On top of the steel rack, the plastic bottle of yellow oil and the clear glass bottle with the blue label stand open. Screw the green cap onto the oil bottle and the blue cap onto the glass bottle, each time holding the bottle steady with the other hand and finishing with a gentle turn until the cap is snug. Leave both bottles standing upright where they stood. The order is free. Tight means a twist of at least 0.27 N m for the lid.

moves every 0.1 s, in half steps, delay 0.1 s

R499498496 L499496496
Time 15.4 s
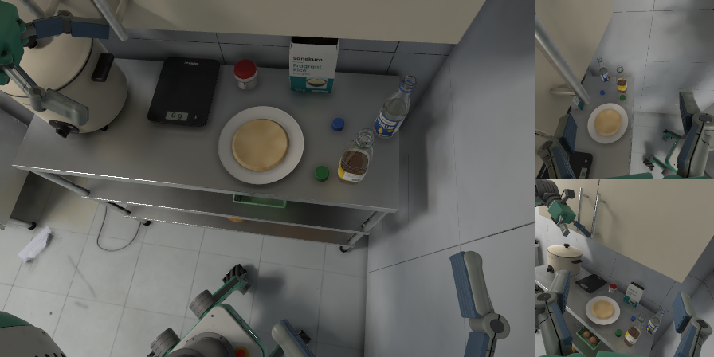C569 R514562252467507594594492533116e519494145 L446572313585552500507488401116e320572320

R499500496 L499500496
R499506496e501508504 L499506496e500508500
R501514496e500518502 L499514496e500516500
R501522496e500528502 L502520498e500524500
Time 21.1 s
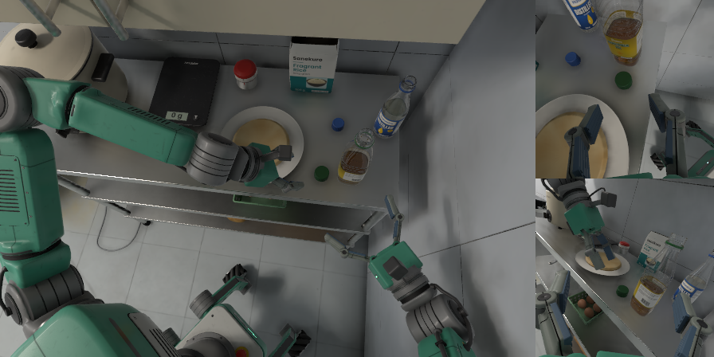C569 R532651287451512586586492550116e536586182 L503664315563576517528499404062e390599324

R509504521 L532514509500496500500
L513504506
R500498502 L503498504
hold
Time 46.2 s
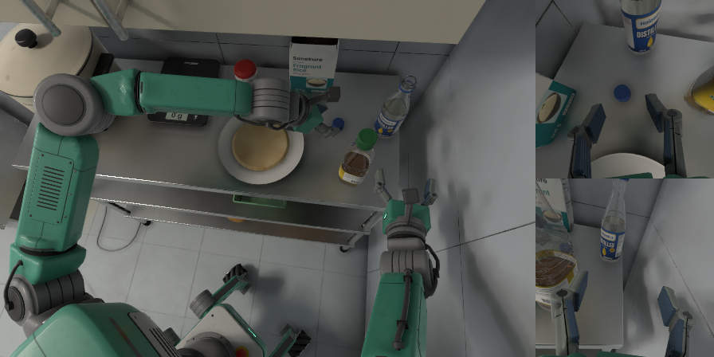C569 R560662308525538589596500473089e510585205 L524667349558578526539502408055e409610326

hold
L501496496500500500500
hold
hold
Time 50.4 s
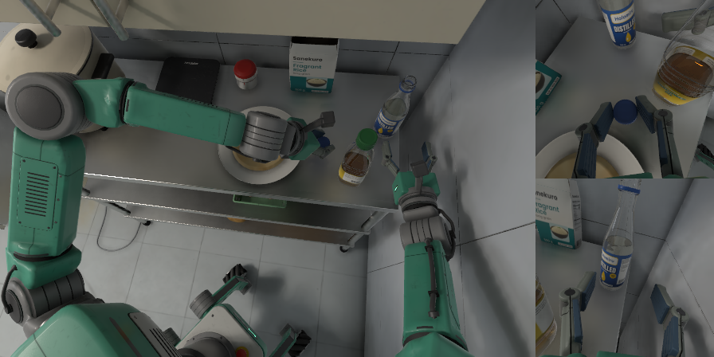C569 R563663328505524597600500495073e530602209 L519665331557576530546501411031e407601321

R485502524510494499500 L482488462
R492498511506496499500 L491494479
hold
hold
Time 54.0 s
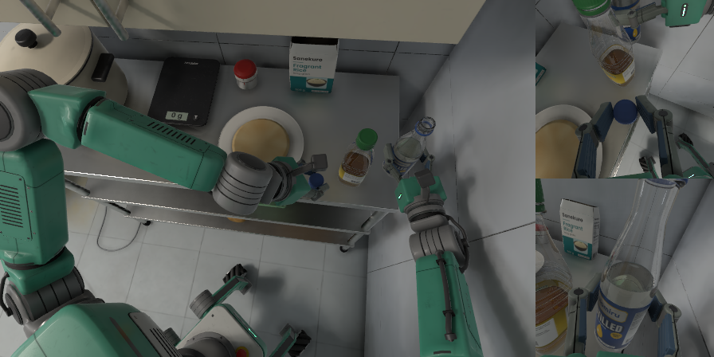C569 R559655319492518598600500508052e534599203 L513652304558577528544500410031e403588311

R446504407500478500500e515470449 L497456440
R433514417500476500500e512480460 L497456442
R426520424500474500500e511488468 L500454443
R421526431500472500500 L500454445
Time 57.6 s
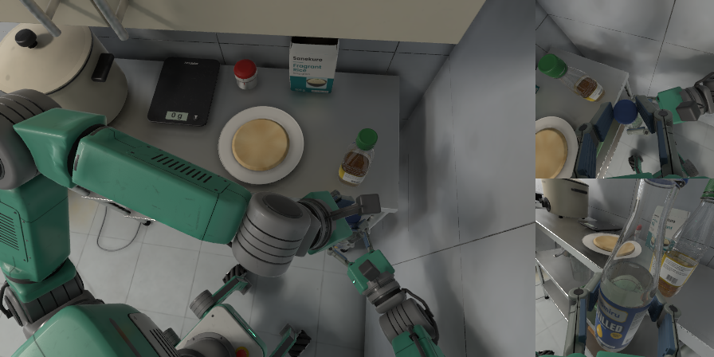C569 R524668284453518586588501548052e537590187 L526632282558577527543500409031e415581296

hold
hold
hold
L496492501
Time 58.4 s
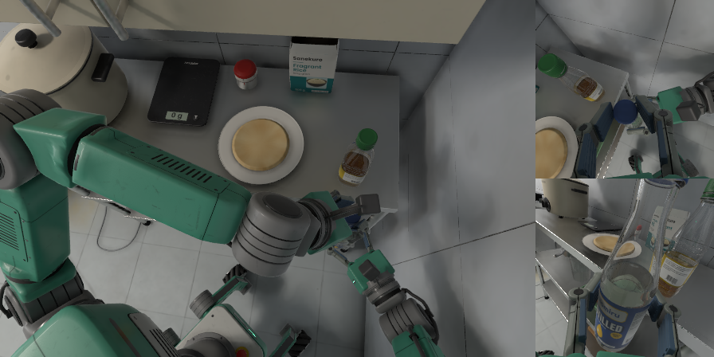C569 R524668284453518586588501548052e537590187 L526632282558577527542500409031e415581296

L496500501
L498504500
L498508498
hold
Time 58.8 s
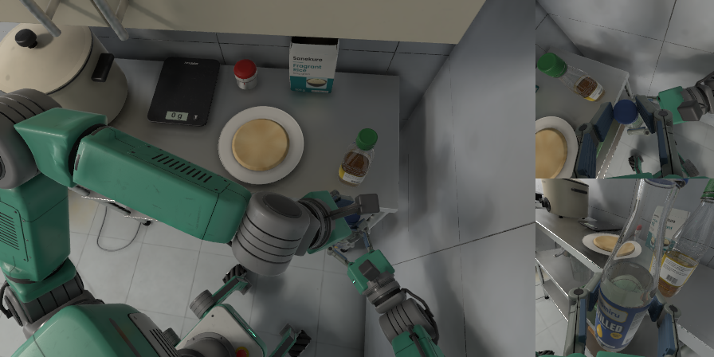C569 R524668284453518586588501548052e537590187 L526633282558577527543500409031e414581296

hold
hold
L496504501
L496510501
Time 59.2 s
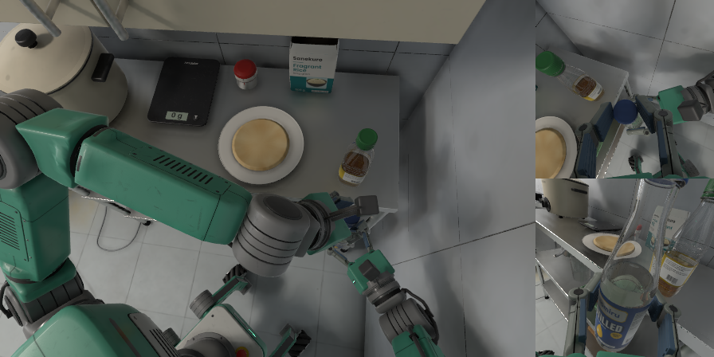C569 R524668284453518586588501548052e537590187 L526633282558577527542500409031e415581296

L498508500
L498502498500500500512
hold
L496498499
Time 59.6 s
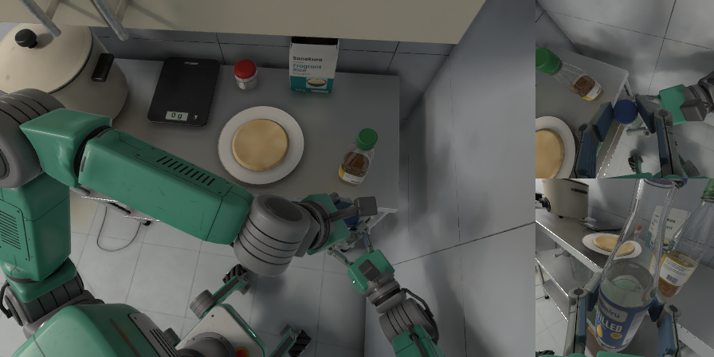C569 R524668284453518586588501548052e537590187 L526635282558577527542500409032e415581296

hold
hold
hold
L498496498498498498500
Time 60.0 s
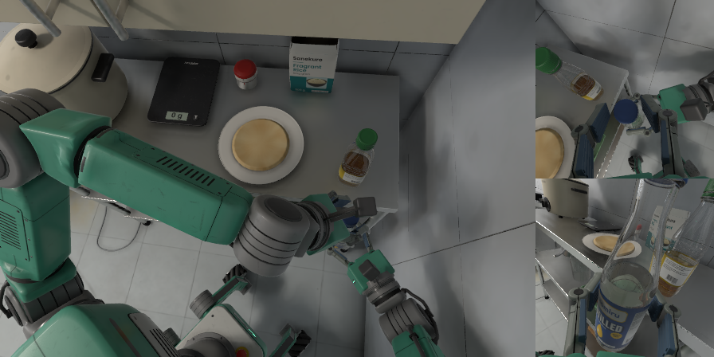C569 R524668284453518586588501548052e537590187 L525636282558577527542500409044e415581296

L498496500484482500500
L498498500468462503500
L498500498456446506500
L498498498451436507500
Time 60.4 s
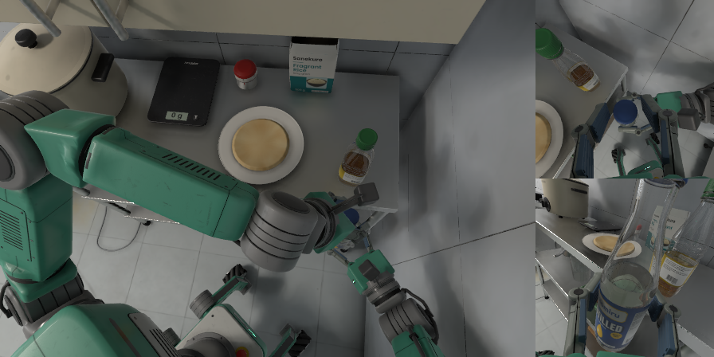C569 R524668284453518586588501548052e537590187 L526636282552582525559487421044e417582296

L496498499451428509500
L496498501453426511500
L498498498457424512500
L498498500462422516500
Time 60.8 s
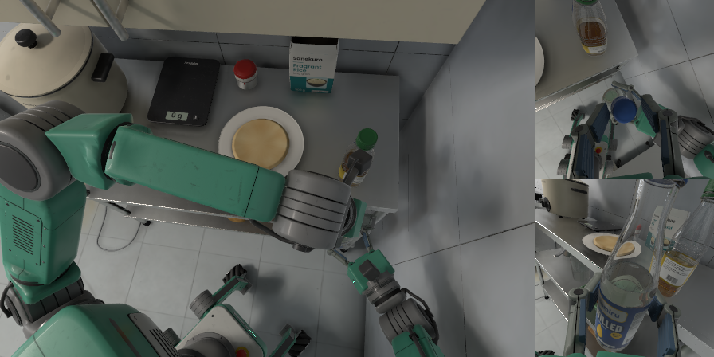C569 R524668284453518586588501548052e537590187 L526636282534593516591472471044e423584293

L496498501466420517500
L496498499472420518500
L496498499477424520500
L498498498481430519500e551538486
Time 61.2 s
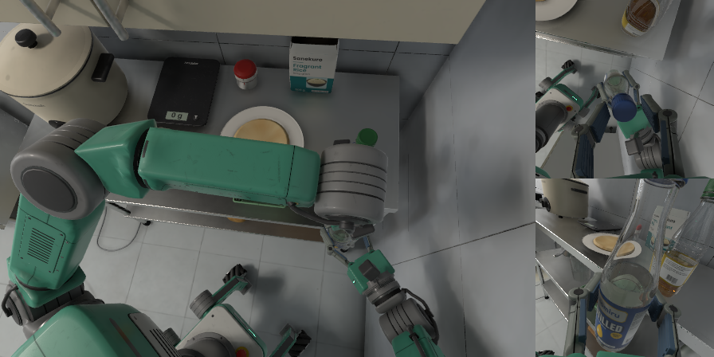C569 R524668284453518586588501548052e537590187 L525636282514599507593485534044e432587287

L498498500486442516500
L496498501492456513460
L494496499497476508460
L496496499500492502460
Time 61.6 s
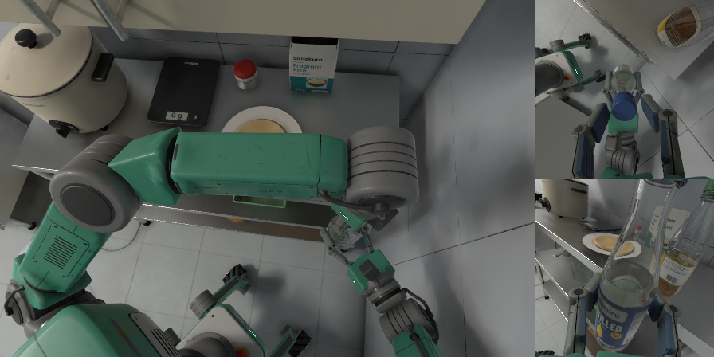C569 R524668284453518586588501548052e537590187 L526636282501600500573500568044e440592284

L496498501500500500500
hold
L496498501500500500468
L496498499500504500500
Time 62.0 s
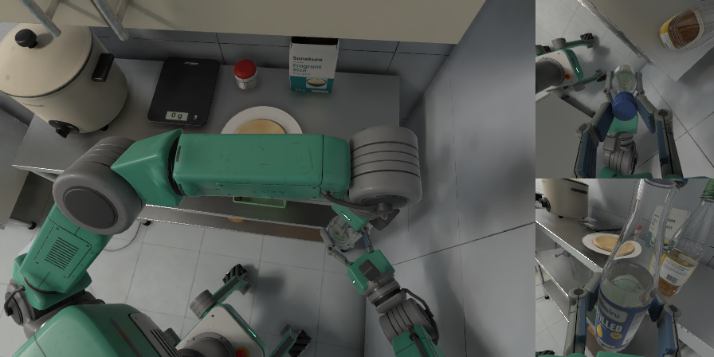C569 R524668284453518586588501548052e537590187 L526636282500600500572500569031e441593284

L496498499500528500500
L496498501500556500500
L496498501500582500500
L496498501500598500500
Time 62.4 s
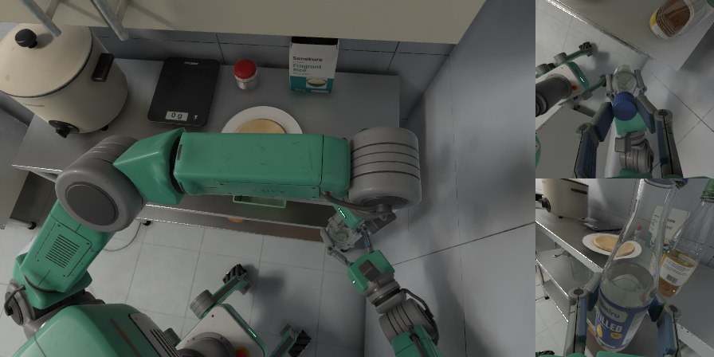C569 R524668284453518586588501548052e537590187 L526636282500600500589500546031e441594285

L496498499500606500500
L496498499500608500500
L496498501500608500500
L496498501500610500500
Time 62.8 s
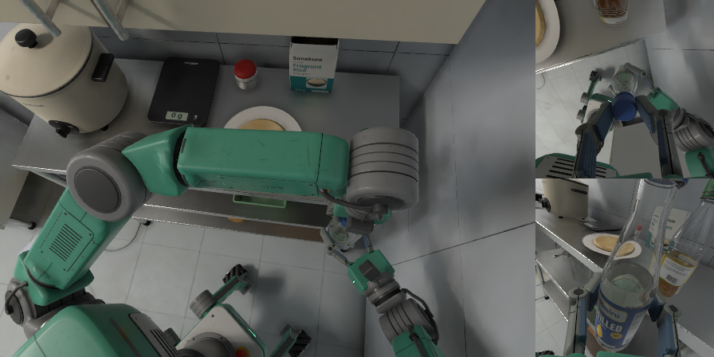C569 R524668284453518586588501548052e537590187 L526636282501600500595499468031e441597289

L496498501500610502500
L496498501502608502500
L496498499502608500500
L494498501502608500500
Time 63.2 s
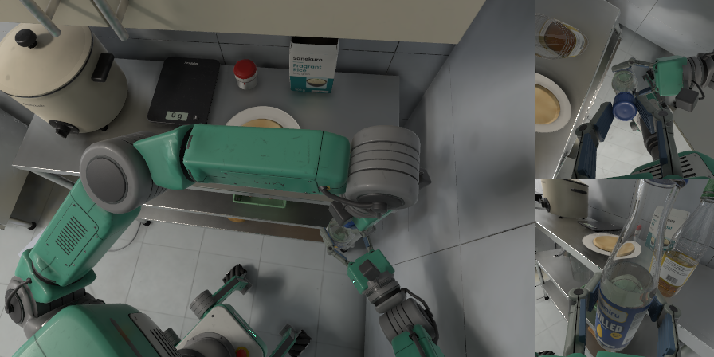C569 R524668284453518586588501548052e537590187 L526636282500600500541499409031e443600292

L496498501502608500500
L496498501502610500500
L496498501502610500500
L496498501502608500500
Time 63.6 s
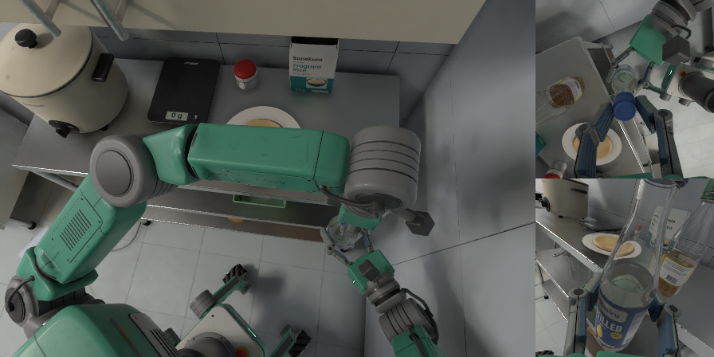C569 R524668284453518586588500548052e537590187 L526636282500600499461500408031e444603294

L496498501502608500500
L496498501500610500500
L496498499500610500500
L496498499500608498500
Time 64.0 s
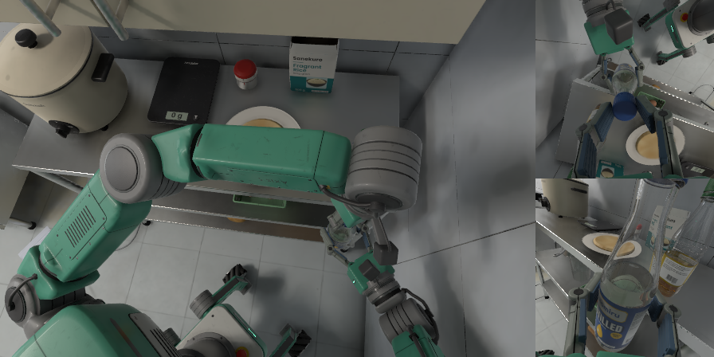C569 R524668284453518586588501548052e537590187 L526637282500600500406500465031e445606295

L496498499500606498500e507508503
L496498501500602500500e503496493
L496498499500590500500
L496496499502578500500
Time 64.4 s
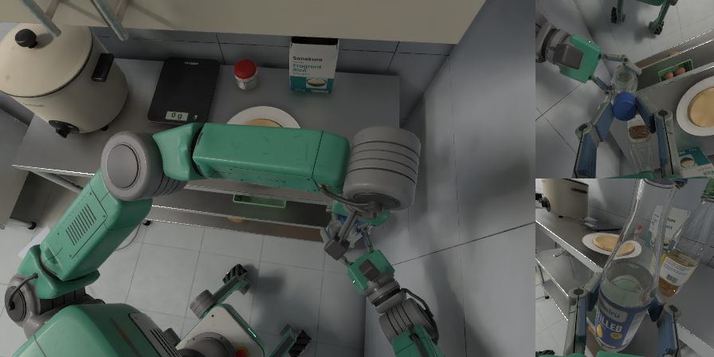C569 R524668284453518586588501548052e537590187 L526637282500600500409500541031e445607296

L496498501500560500500
L496498501500544500500
L496498501502536500500
L496498499502532500500e505496493
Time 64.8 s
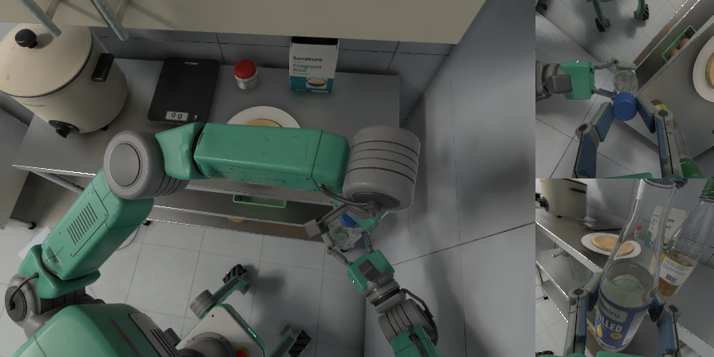C569 R524668284454518587588501547052e537590187 L526637282501600500432501573032e445608297

L496498499500528502500
L496496499500522500500e503496493
L496498499500514500500
hold
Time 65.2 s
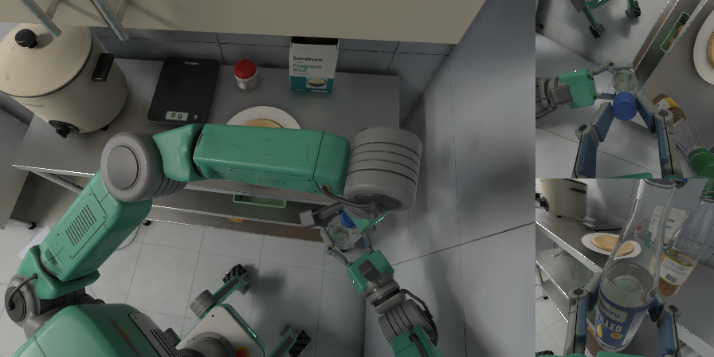C569 R524668284454518587588501547052e537590187 L526637282500600500446500584032e445607296

hold
R498496500500496500500
hold
R496494499500498500500
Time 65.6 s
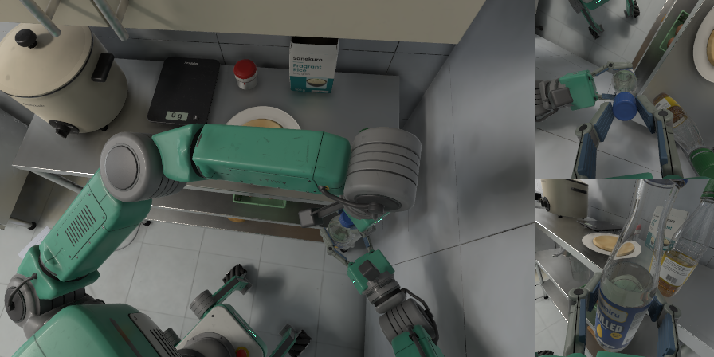C569 R524668284453518586588500548052e537590187 L526637282500600500447500584031e445607296

R496494499
L496496501
hold
L498498500500506500500
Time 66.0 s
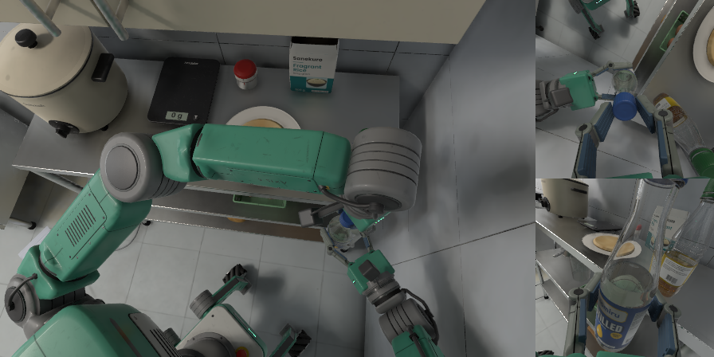C569 R524668284453518586588501548052e537590187 L525637282500600500447500585031e445607296

L496498499500514498500
L496498499500518498500
L496498501500520500500
L496498501500520500500
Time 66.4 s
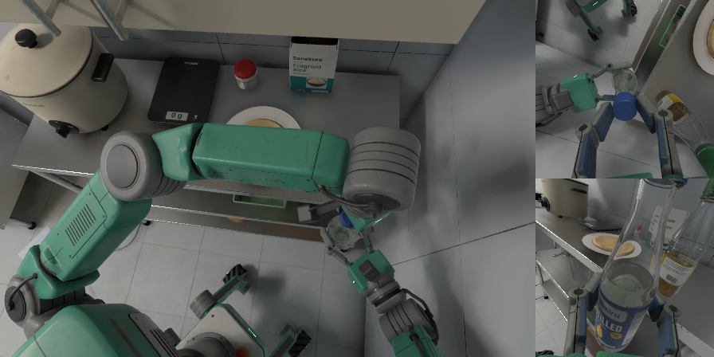C569 R524668284453518586588501548052e537590187 L525637282500600500455500589032e445607296

L496498499500520500500
L496496499500516500500
hold
hold
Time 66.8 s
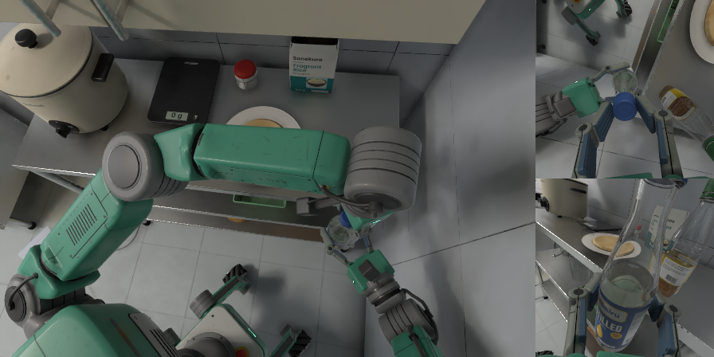C569 R524668284453518587588500547052e537590187 L526637282500600500465500594031e445607296

R496496499500496500500 L496498501500504500524
hold
hold
hold
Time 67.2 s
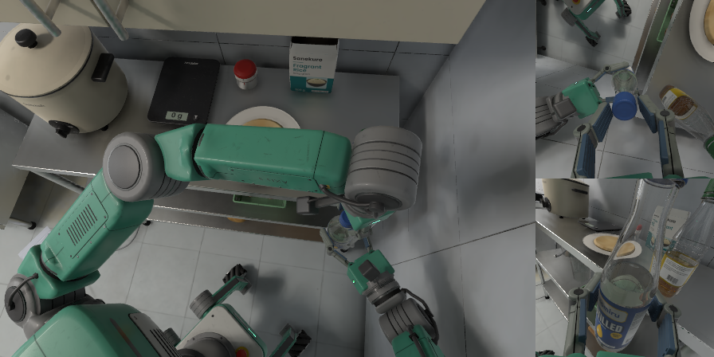C569 R524668284452518586587501549052e537590187 L526637282500600500466500594047e445608296

hold
R498494500
R498494500500502500500 L496492499
L496468499
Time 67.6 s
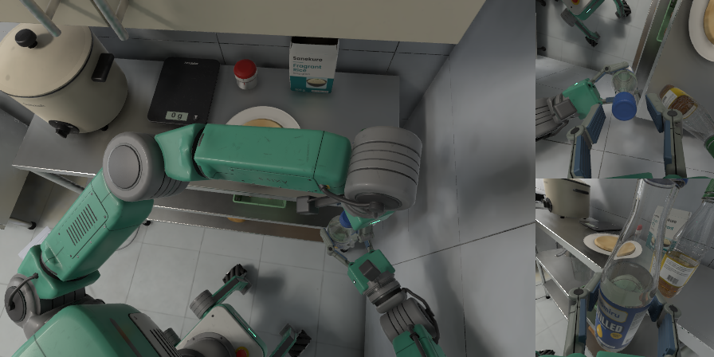C569 R524668284452518586587501549052e537590187 L526637282500600500466500594056e445608296

R500494500 L496448499502500498500
R516486510502506498500 L495460497503500495500
R538476523502512498500 L493488497503502493500
R558468538500520500500e504502499 L492500499505504491500
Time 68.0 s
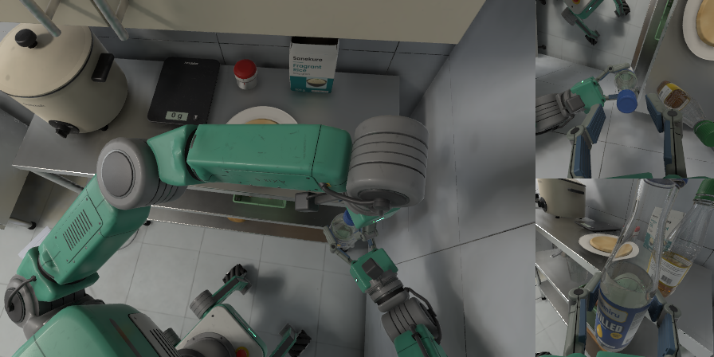C569 R527666286455517588589500546052e537590187 L525630281502600501467500594056e446605293

R572462548500524500500 L490502497506504487500
R577458555500526500500 L489500494506506487500
R576460564500528500500 L489500496506506487500
R573464570500528500500 L491502495506506487500
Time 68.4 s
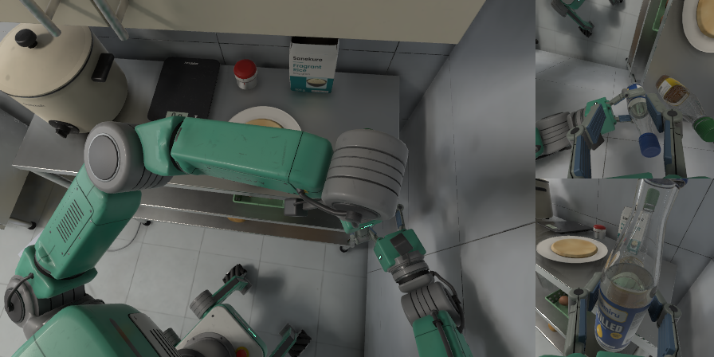C569 R543659297471518594596500530052e537590188 L524631281510599505470498595056e441603298

R568468577500526500500e496526541 L489502496506506487500
R559476586502524498500e495536551 L489500496506506487500
R546486594502522498500e493546564 L491500495506504487500
R529496601500518500500e488558572 L491500495508504487500
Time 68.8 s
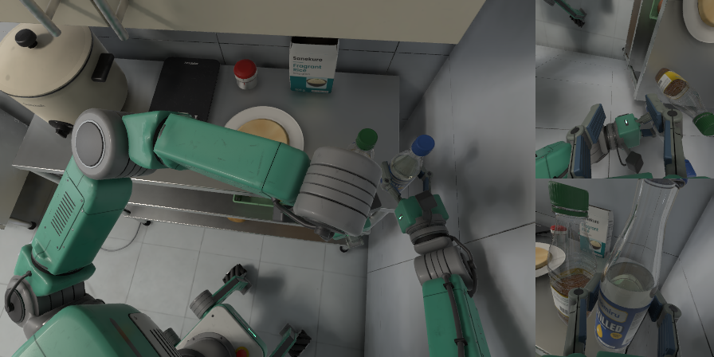C569 R558654315488517598599500512052e535594197 L523631280521597510474496596056e435602303

R513506603500514500500e487570577 L489502494508506487500
R503516603500510500500 L489500496506506487500
R499520601502508500500 L489500496506506489500
R497526587502506500500 L491500495506504489500
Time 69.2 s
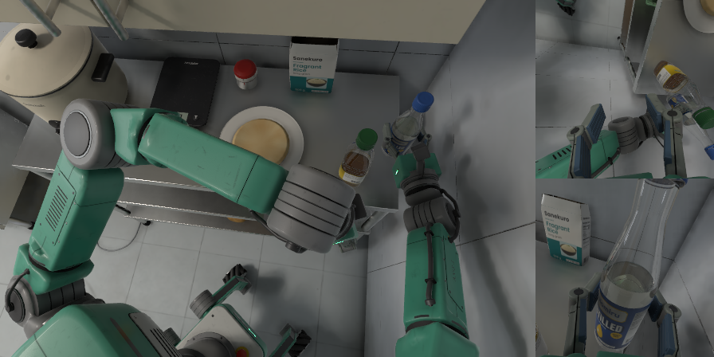C569 R561658338497518598600500503052e532608212 L521632279530594514477493597056e431601306

R496528567 L493500493507504491500
R496526541500504500500 L493498495505502493500
R497522521 L495498495503502495500
R497510507
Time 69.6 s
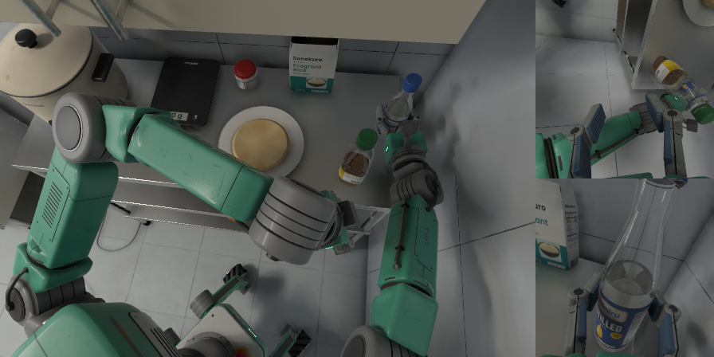C569 R561664351500518598600500500052e528625223 L520633279537591517479490597056e428600308

hold
R497498494
hold
hold
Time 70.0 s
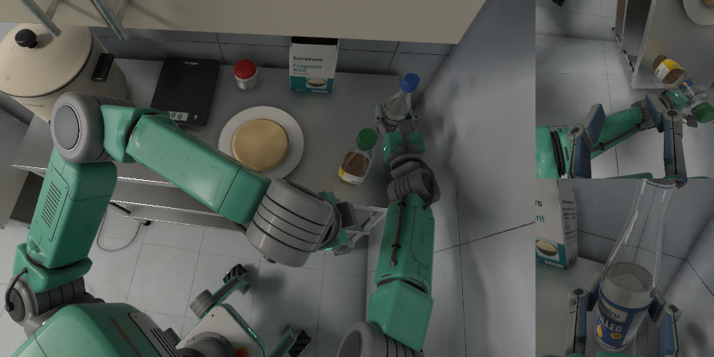C569 R561666352500517598600500500052e528628225 L520633278537591518479490597056e427600309

R497498494500500500500
L500498498
hold
hold
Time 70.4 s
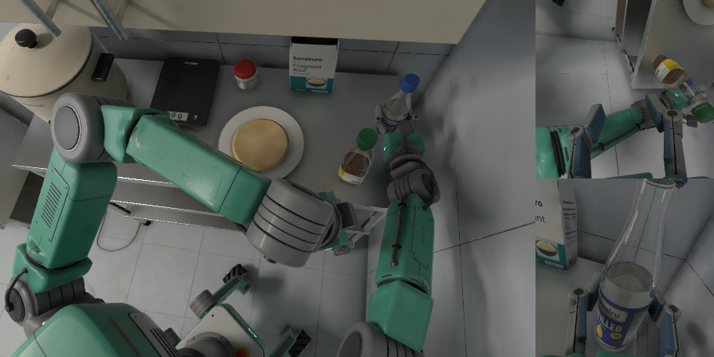C569 R561666352500517599600500500052e528628225 L520633278537591518479490597056e427600309

L499498496
hold
hold
R497496496500500500500
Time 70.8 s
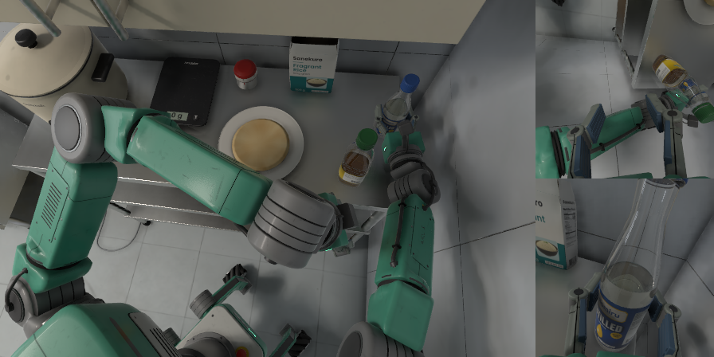C569 R561666352500517599600500500052e528628225 L520633278537591518479490597056e427600309

hold
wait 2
R497496496500500500519
hold
hold
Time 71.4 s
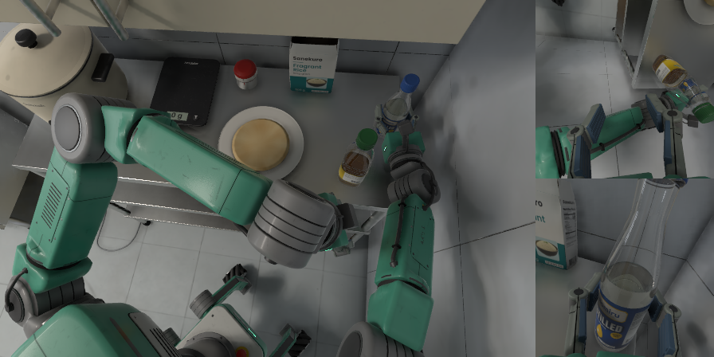C569 R561666352500517598600500500052e528628225 L520633278537591518479490597056e427600309

hold
hold
hold
R498498486
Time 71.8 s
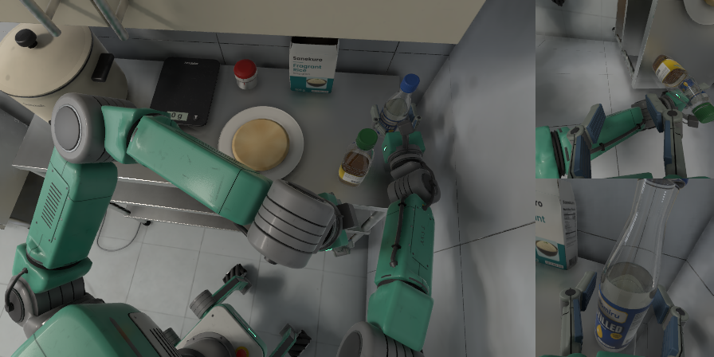C569 R561665352500517598600500500071e528628225 L520633278537591518479490597056e427600309

R499500466
R499498439
R497494413500502500500
R502488401500504500500
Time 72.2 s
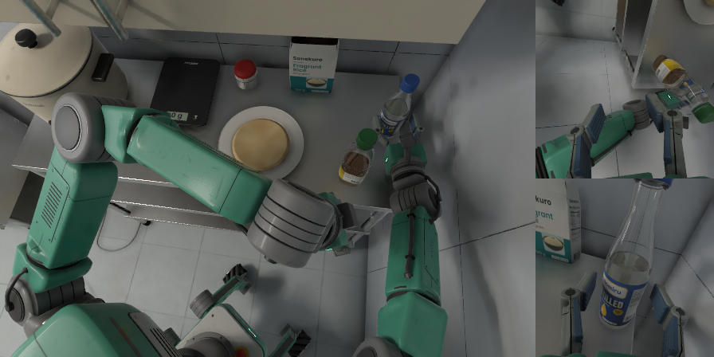C569 R561666343500517599600500500071e530621220 L520633278537591518479490597056e427600309

R514484405500506500500
R525482420498506500500
R527484439498506500500e515470463
R520488459e514484474
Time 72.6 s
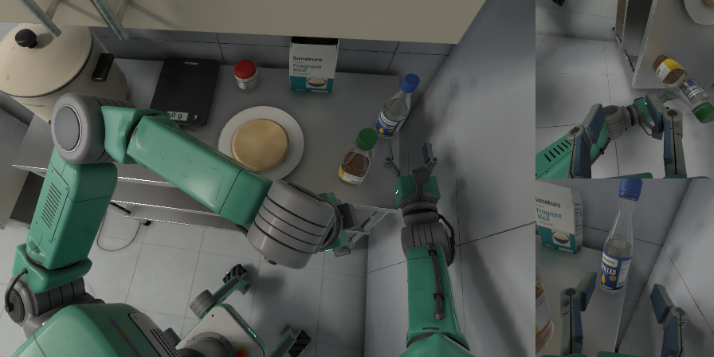C569 R565663324505518598600500495071e532604209 L520633278537591518479490597056e427600309

R509492480500502500500e509498491
hold
hold
hold
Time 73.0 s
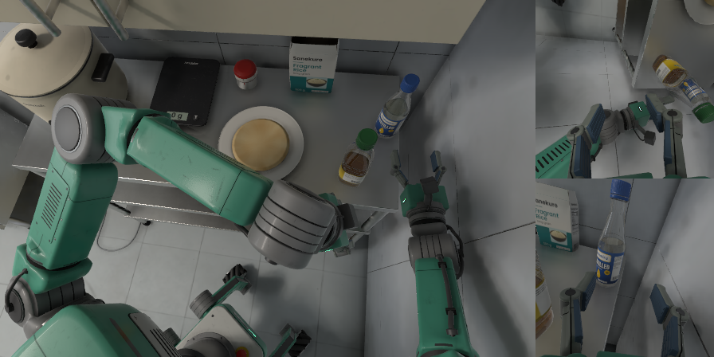C569 R567662320507518598600500493071e534601205 L520633278537591518479490597056e427600309

hold
hold
hold
hold
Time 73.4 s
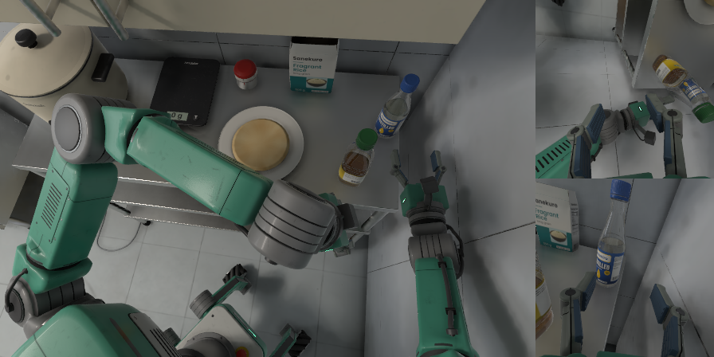C569 R567662321507518598600500493071e534601205 L520633278537591518479489597056e427600309

hold
hold
hold
hold
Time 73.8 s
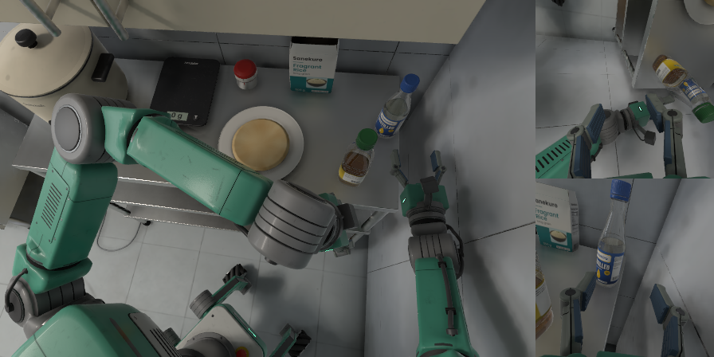C569 R567662321507518598600500493071e534601205 L520633278537591518479489597056e427600309

done
